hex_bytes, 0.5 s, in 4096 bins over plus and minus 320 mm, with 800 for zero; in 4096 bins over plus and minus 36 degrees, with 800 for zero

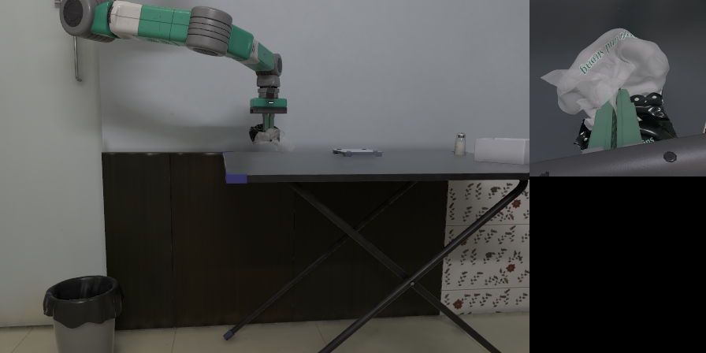R 12 49 1352, 0 100 0, -96 1 -29, 2. Base. Camera 874, 0 13 99, 100 -1 0

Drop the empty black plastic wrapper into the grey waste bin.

6FEA2C77781A8004CEFC9800800800
